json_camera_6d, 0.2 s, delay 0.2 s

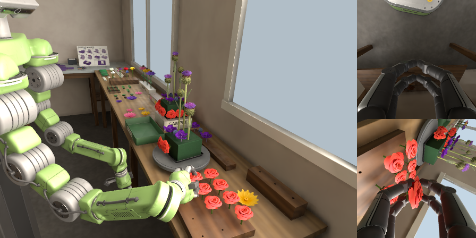R 40 207 786, 31 4 95, -22 -97 12, 9, tips 19 -12 146, 18 13 146, -18 13 145, -18 -14 146. L -260 389 1173, 10 86 50, -38 -44 82, 0, tips 18 7 146, 18 -6 146, -18 -7 146, -18 6 146. Base. Camera 1530, 4 -92 -40
{"right": {"position": [0.040, 0.207, 0.786], "rotation": [-0.924, 0.244, 0.294, -0.219, -0.969, 0.118], "gripper": 0.009, "thumb": [0.019, -0.012, 0.146], "index": [0.018, 0.013, 0.146], "middle": [-0.018, 0.013, 0.145], "ring": [-0.018, -0.014, 0.146]}, "left": {"position": [-0.260, 0.389, 1.173], "rotation": [-0.922, 0.267, -0.281, -0.376, -0.438, 0.816], "gripper": 0.000, "thumb": [0.018, 0.007, 0.146], "index": [0.018, -0.006, 0.146], "middle": [-0.018, -0.007, 0.146], "ring": [-0.018, 0.006, 0.146]}, "base": [0.000, 0.000, 0.000]}

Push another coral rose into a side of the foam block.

{"right": {"position": [0.025, 0.174, 0.818], "rotation": [-0.735, 0.675, -0.063, -0.665, -0.701, 0.258], "gripper": 0.000, "thumb": [0.019, -0.004, 0.142], "index": [0.018, 0.001, 0.141], "middle": [-0.018, 0.003, 0.141], "ring": [-0.018, -0.002, 0.141]}, "left": {"position": [-0.245, 0.327, 1.133], "rotation": [-0.961, 0.086, -0.262, -0.274, -0.403, 0.873], "gripper": 0.000, "thumb": [0.018, 0.005, 0.145], "index": [0.018, -0.003, 0.145], "middle": [-0.018, -0.003, 0.144], "ring": [-0.018, 0.003, 0.144]}, "base": [0.000, 0.000, 0.000]}
